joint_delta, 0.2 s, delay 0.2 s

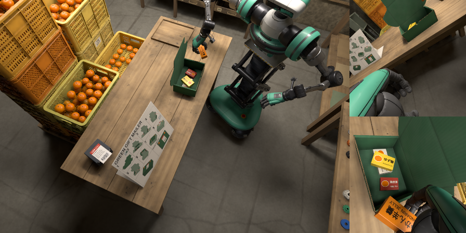R joints 55 80 -53 132 68 -91 70, 358 -279 185, -37 7 -93, 86 -35 -37, 37, tips 15 15 124, 21 67 125, 4 67 125, -13 66 122, -27 64 109. L joints -35 46 40 138 82 -77 -34, 301 301 165, 1 0 -100, -65 76 0, 36, tips 15 -22 124, 21 -72 125, 4 -72 126, -12 -73 122, -28 -75 109. Torso joints 288. Base. Camera 1226 506 1409, -29 -35 -89, -79 62 1

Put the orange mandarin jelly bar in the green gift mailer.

R503434436462357632432485t499514498i500492498m500497499r500496499l500501500 L500500502501501499500501t500500500i500500500m500500500r500501500l500500500 B500500500
